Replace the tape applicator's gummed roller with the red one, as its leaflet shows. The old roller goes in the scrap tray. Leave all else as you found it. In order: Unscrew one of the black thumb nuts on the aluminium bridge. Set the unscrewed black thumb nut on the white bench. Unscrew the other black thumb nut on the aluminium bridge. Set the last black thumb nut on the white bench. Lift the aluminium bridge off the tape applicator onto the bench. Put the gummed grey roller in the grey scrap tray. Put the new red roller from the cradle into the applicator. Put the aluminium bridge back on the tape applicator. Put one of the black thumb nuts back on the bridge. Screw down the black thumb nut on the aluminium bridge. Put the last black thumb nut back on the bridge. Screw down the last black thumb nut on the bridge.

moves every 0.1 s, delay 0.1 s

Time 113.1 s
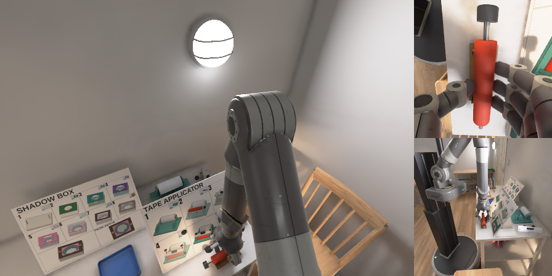C540 R519714335500600500452500588023t500476675i530523678m500523678r470523678e526547320

R490446511
R488443512
R488442513
R487442514499501500500
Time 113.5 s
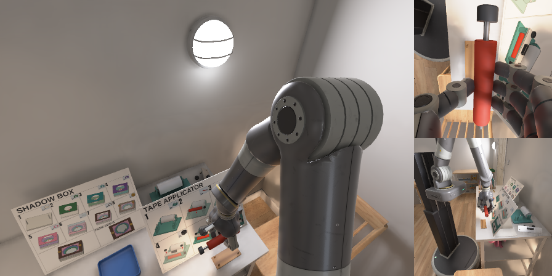C539 R515692339500600501452499588023t500476675i530523678m500523678r470523678e536536304

R486443514499502500500
R483445517499508500500
R480447521499517501500
R476453525499528501500
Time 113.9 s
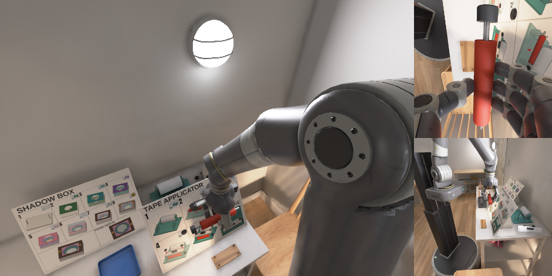C539 R509668346501600500461500592023t500476675i530523678m500523678r470523678e537528285

R472462529500538500500
R471472530500544500500
R473481528500544501500
R475486525500544501500
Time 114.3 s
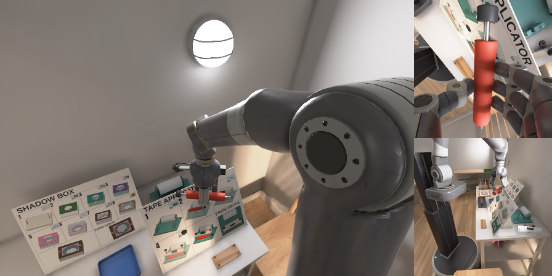C540 R496652360500600500527500596023t500476675i530523678m500523678r470523678e534528286

R477491524500544500500
R477495524500544500500
R477497524501544500500
R477498523501545500500
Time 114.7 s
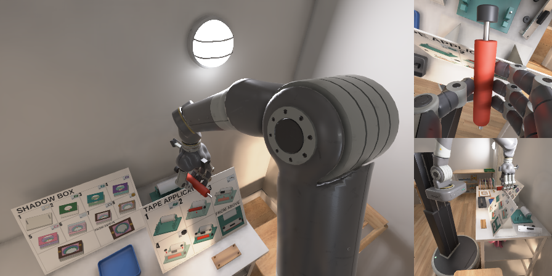C540 R486649371500600500582500557023t500476675i530523678m500523678r470523678e529532296

R477499523501546500500
R477501524501547500500e486512520
R477503524501548500500
R477507524501548500500
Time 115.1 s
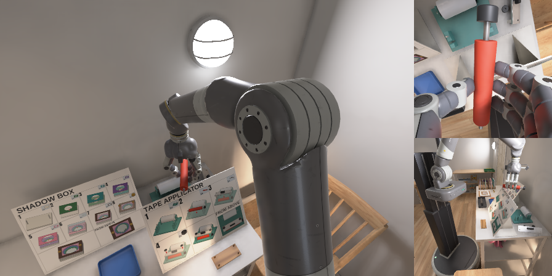C539 R477649380501600500600499497023t500476675i530523678m500523678r470523678e524536303

R476512523501548500500
R477521523501547500500
R479534521501544500500
R484546517502537501500
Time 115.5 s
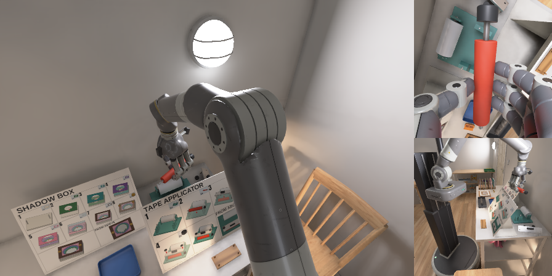C539 R466657391501600499572499431023t500476675i530523678m500523678r470523678e513545313

R491555510502523501500
R498557503501511501500
R502556499e478521510
R502552497e472521504
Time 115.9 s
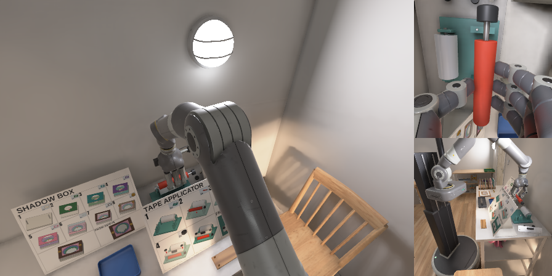C540 R463684394500600499547499412023t500476675i530523678m500523678r470523678e501559323

R501544496501499500500e475520503
R503536498e480517502
R504528499e484514501
R502521499e488512501
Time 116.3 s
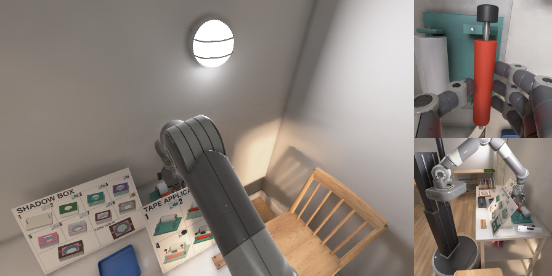C540 R464701394501600500548499412023t500476675i530523678m500523678r470523678e491567325

R500515499
R501511499
R501507499
R501503500
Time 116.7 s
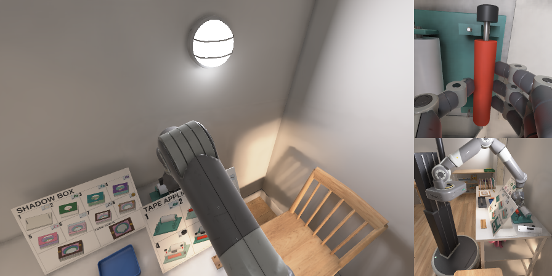C540 R464707393501600500548500412023t500476675i530523678m500523678r470523678e490570325

hold
hold
R500504500500501500500
R499510500e492507500
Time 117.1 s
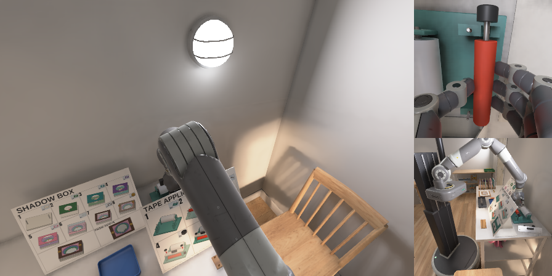C539 R464708393500600500548500412023t500476675i530523678m500523678r470523678e489571326

R499512500e490509500
R500511500501500500500e493508500
R501511500
R501511500
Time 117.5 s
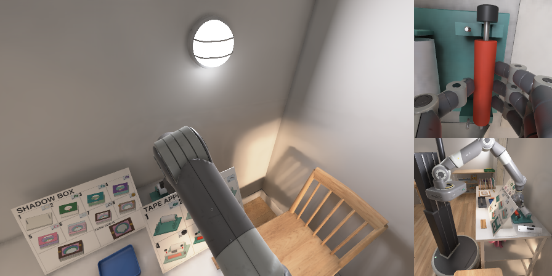C539 R464713394500600501547500412023t500476675i530523678m500523678r470523678e486574326

R500512500
R500513500
R500513500
R500512500
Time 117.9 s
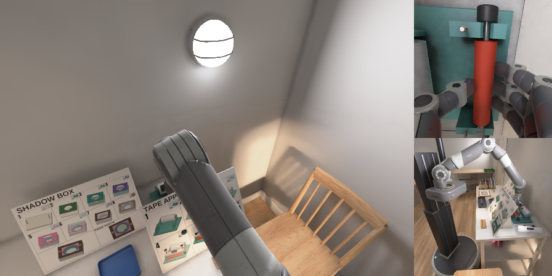C539 R464719394501600501547500412023t500476675i530523678m500523678r470523678e485578328

R500509500
R500505500
hold
hold
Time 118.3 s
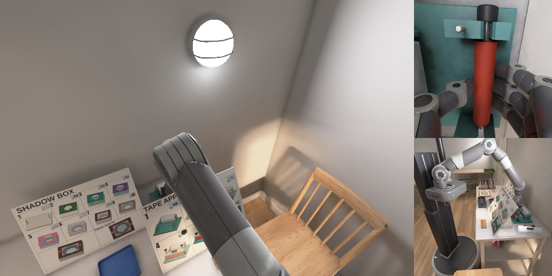C539 R464722394500600501547501412023t500476675i530523678m500523678r470523678e485581329

Rt500512496i500492497m500492497r500492498
Rt500501500i500499500m500499500r500499500
R500499500t500499500i500502500m500502500r500502500
R500497500t500499500
R500490500
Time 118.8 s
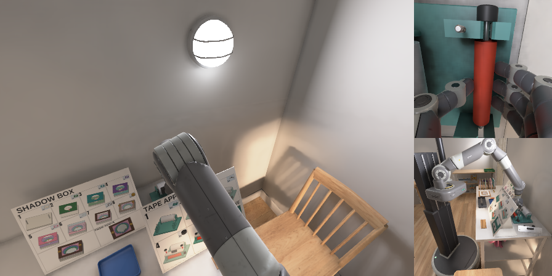C539 R464722394500600501547500412028t500474676i530525679m500525679r470525678e485580329

R501479500500499500500
R505466503499492503500i500501500m500501500
R512461509498485507500t500499500i500501500m500501500
R523472518498479510500
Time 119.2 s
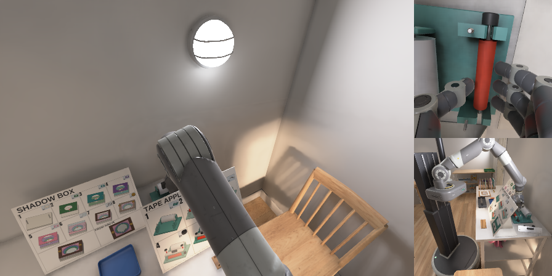C539 R465711395497600500555502416028t500474675i530526678m500526678r470525678e488574328

R531488526498476512500t500498500
R534497530499475513500
R537499531501474514500
R539500532502474515500e564520529
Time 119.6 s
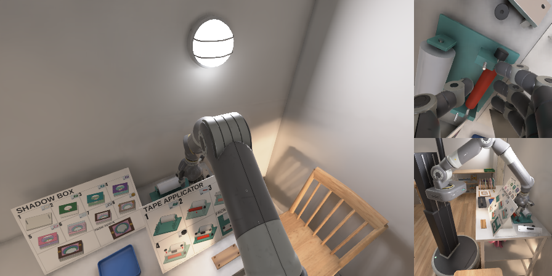C540 R478705405481598495580513441030t500473675i530526678m500526678r470525678e509571336

R542501535504473516500
R545502538506472517500
R544502538507472518500
R541502535508474518500
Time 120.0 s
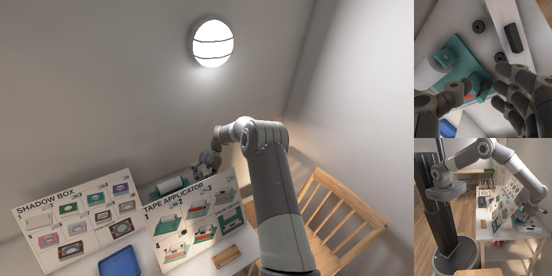C539 R498706423459591489591539486030t500472675i530526678m500526678r470525678e541588350

R534507529508477517500
R526513522508482514500
R516517513507487510500
R508516506505492507500
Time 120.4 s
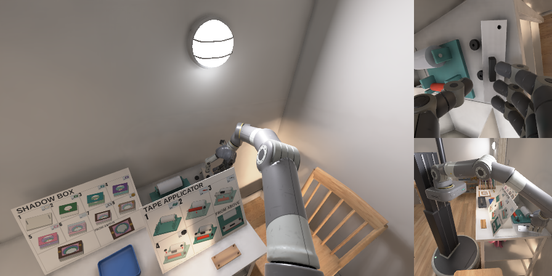C540 R510710432445582485581557517030t500472675i530526678m500526678r470525678e553610354

R503511503503495504500
R501506502501497502500
R500503501
R500502500
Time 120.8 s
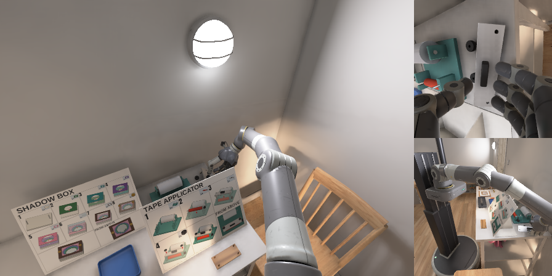C539 R511713433443580484577559523030t500472675i530526678m500526678r470525678e553617354

hold
hold
R496507498501502500500
R491514495501504500500
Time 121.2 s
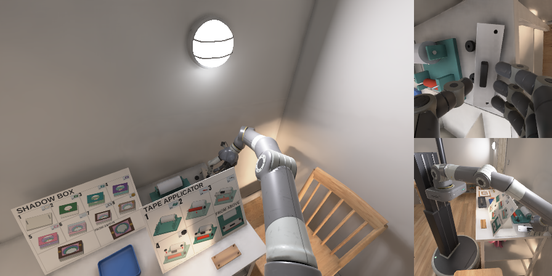C539 R510715433443581485577559522030t500472675i530526678m500526678r470525678e553617354

R489516495
R491514497
R493511498
R495506499
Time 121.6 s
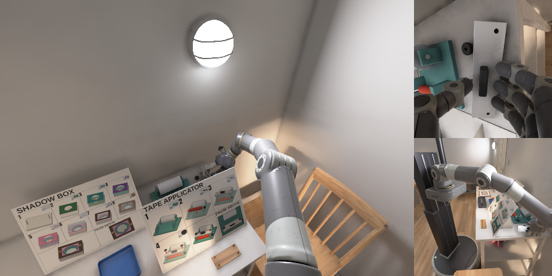C540 R507720432442581486578559521030t500472675i530526678m500526678r470525678e553617354

R498502500
hold
hold
hold
Rt500504501i500494500m500494500r500496501
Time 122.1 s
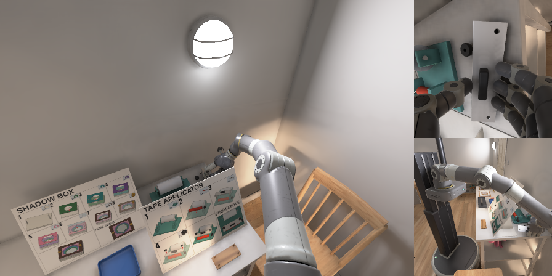C539 R506722432442581486578559521030t500472675i530526678m500526678r470525678e552619355

hold
Rt500504500m500494500r500495500
Rt500506500i500494500m500494500r500494500
Rt500506500i500494500m500494500r500494500
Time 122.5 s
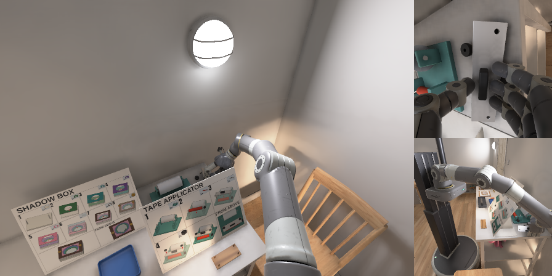C539 R506722432442581486578559521021t500476676i530521678m500520678r470521678e552618355

Ri500494500m500494500r500494500
Rt500505500i500494500m500494500r500494500
Rt500506500i500494500m500499500r500494500
Rt500501499i500497499m500500499r500494499
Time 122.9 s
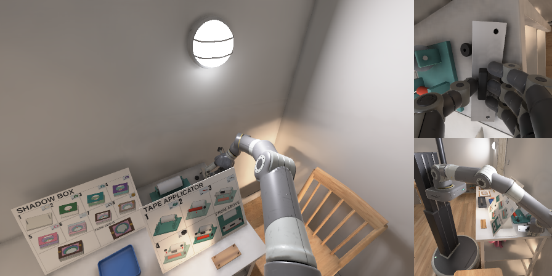C539 R506722432442581486578559521011t500481677i530514679m500515679r470514679e552618355

Rt500502499m500497499r500498499
Rt500512495i500493497m500490497r500494497
Rt500523490i500488495m500486495r500489495
Rt500530485i500484493m500483493r500485493
hold
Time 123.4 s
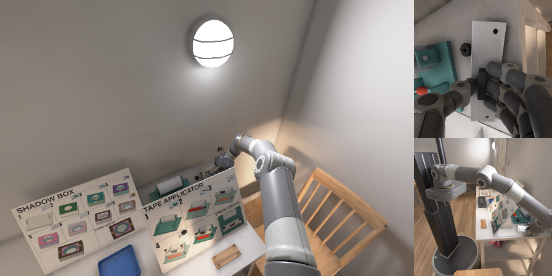C539 R506722432442581486578559521009t500482676i530513678m500514679r470512678e552618355

R500495500m500483493
R500486500t500527486
R498472498505495499500
R493459494512485496500
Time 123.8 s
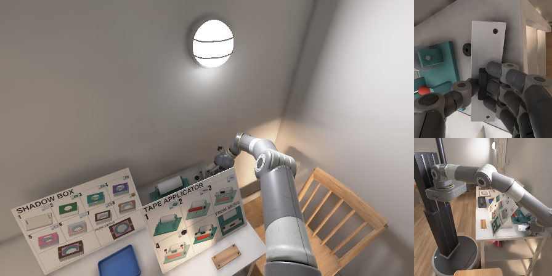C540 R506719432442581487578559521008t500483676i530513678m500514679r470512678e553616354

R487452489517475494500
R481454484520468492500e492442486
R474465478521464491500
R466479471520461490500
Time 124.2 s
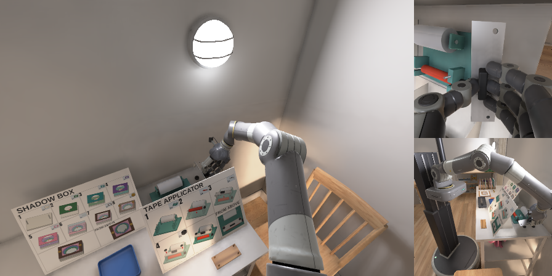C539 R501701427454588490569543559008t500483676i530513678m500514679r470512678e551592350

R461490467518460490500
R459496466515461489500
R461498466512462489500
R463499468510465490500
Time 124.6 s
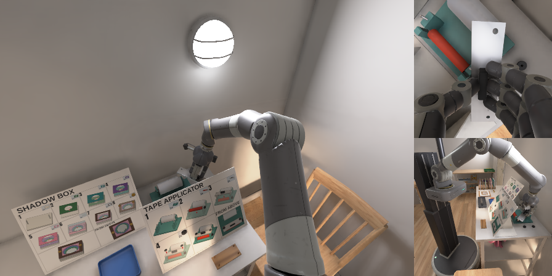C539 R482695412476597495518510598007t500483676i530513678m500514679r470512678e536573342

R468499473508469491500
R473499477505473492500
R478499482503478493500
R483499485503483494500
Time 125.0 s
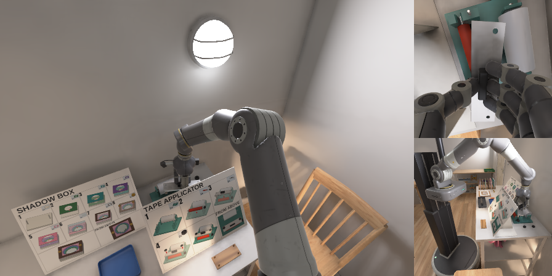C539 R469695401491600498473500596007t500483676i530513678m500514679r470512678e524569339

R487499488502487496500
R490499491501491497500
R493499494500494497500e495502500
R495499496500496498500e498502500
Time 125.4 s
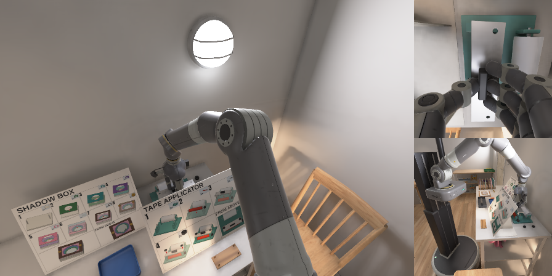C539 R464695396498600500455499589007t500483676i530513678m500514679r470512678e519568337

R498500498500497500500e498501500
R500499499500499500500e499500500
hold
hold
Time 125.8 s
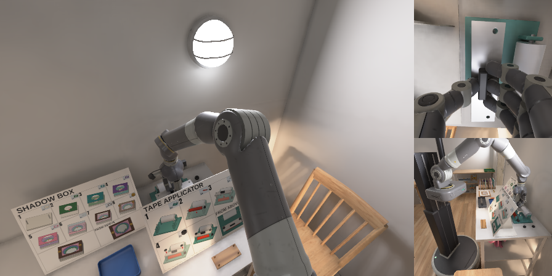C539 R463695395499600500452500588007t500483676i530513678m500514679r470512678e518568337

hold
R501505500502500501500
R501510500504501503500
R501512499503501503500
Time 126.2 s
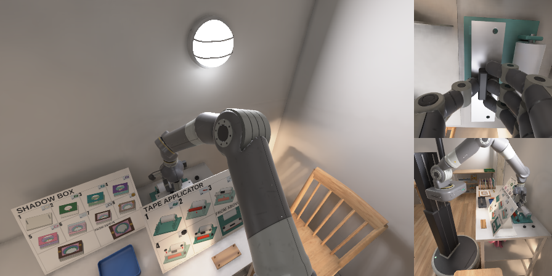C539 R463697395498600502453498588007t500483676i530513678m500514679r470512678e519568337

R501510499502501502500
R500511500
R500511500501500500500
R500510500
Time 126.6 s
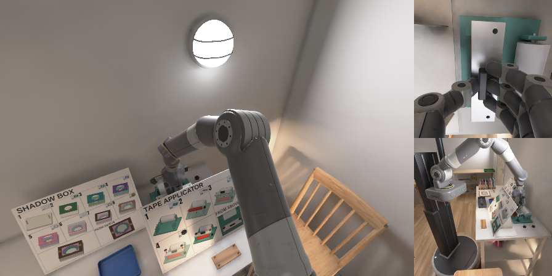C539 R463702395496600504454494589007t500483676i530513678m500514679r470512678e519569338

R500510500
R500511500
R500511500
R500507500
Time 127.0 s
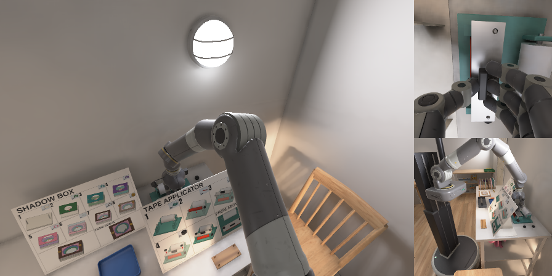C540 R463708395496600505454494588007t500483676i530513678m500514679r470512678e517573340

R500504500
hold
hold
Rt500514494i500492497m500491497r500493497
Rt500499500i500499500m500499500r500499500
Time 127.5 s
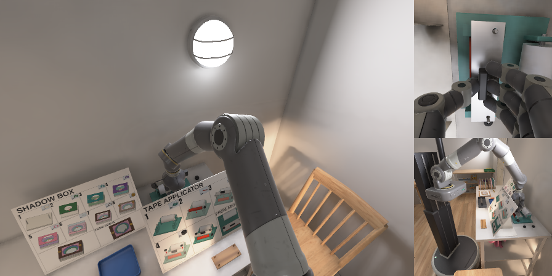C539 R463709396496600505454494588008t500483676i530513678m500514679r470512678e517573340

R501500499t500498500i500501500m500501500r500501500
R501498499t500498500i500503500m500503500r500503500
R501489499t500497500i500504500m500504500r500504500
R503481501t500493499i500509499m500509499r500510499
R516480511499501500500t500488500i500514499m500512499r500515499
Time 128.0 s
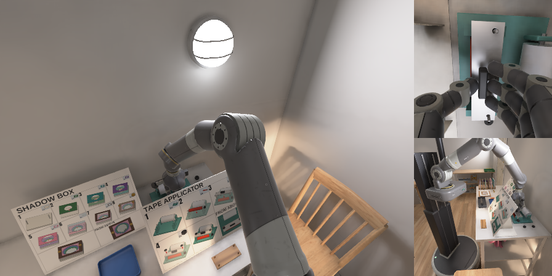C540 R463707395496600505454494588014t500480676i530516679m500517679r470515678e518572339

R530487523498503499500t500491500i500511500r500512500
R541494534498504499500m500506500
R544500536498504499500m500502500
R543508534498504499500t500499500
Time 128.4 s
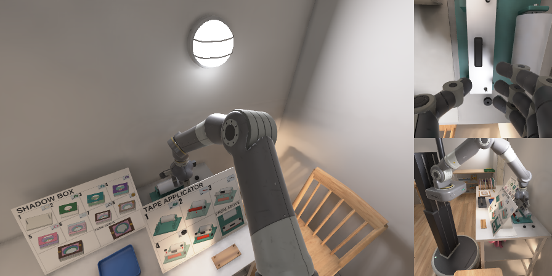C539 R477701406497600503457496590035t500470676i530528678m500529678r470528678e527572342

R540517532498504499500t500499500
R530525524499504499500
R519528515500503499500
R509524508500502499500
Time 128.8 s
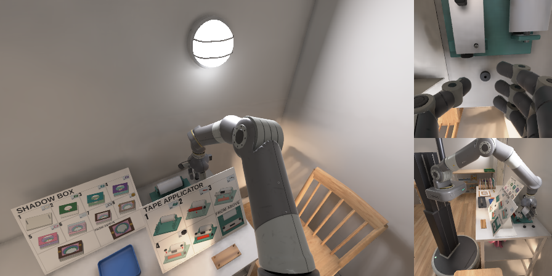C540 R492708417498600500462499593036t500470676i530528678m500529678r470529678e531581346

R505518505e502515506
R503511502e502509504
R502506501e501504502
Re500502501
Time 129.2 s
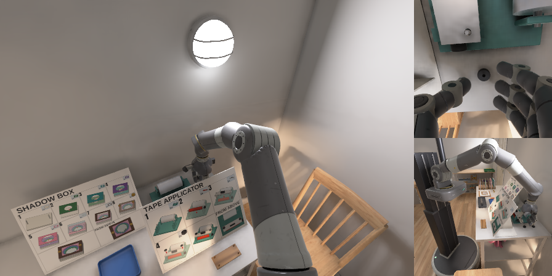C540 R495716420499600499464500593036t500469676i530528678m500529678r470529678e532588349

R500501500
R500500500
hold
hold
hold
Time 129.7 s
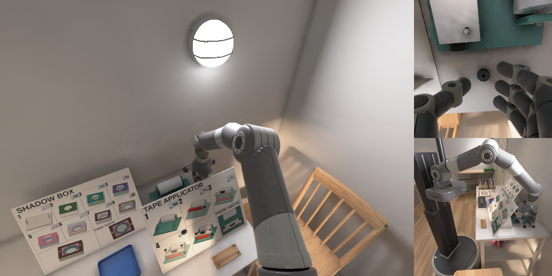C539 R495716420499600500464500593036t500469676i530528678m500529678r470529678e532588350

R501509500500501499500
R501517500
R500521500
R500518500
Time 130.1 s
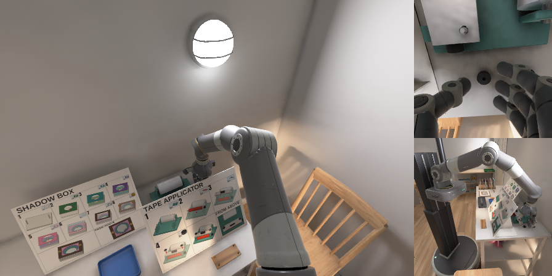C540 R495723420500600500465500594036t500469676i530528678m500529678r470529678e531593351

R500512500
R500507500
R500503500
hold
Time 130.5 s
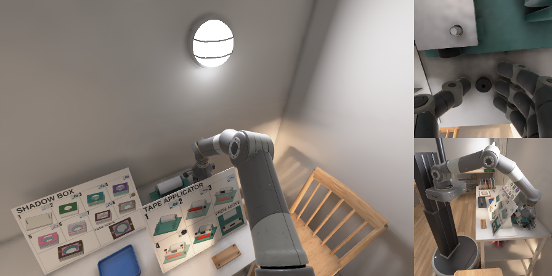C539 R495726420500600500465500594036t500469676i530528678m500529678r470529678e530595352

hold
Rt500508500i500491500m500492500r500492500
Rt500512500i500488500m500488500r500488500
Rt500505500i500497500m500496500r500496500
Rt500506498i500497499m500497499r500497499
